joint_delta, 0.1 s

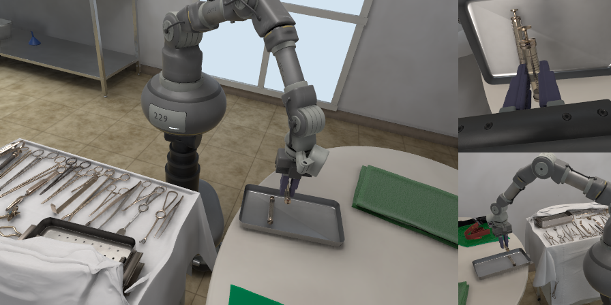R joints -58 57 -6 79 8 43 36, 372 477 97, 1 1 -100, -22 97 1, 16. Torso joints 171. Camera 1075 463 694, -79 -19 -59, -30 95 10

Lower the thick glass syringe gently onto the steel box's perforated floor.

R573448518556471498360498
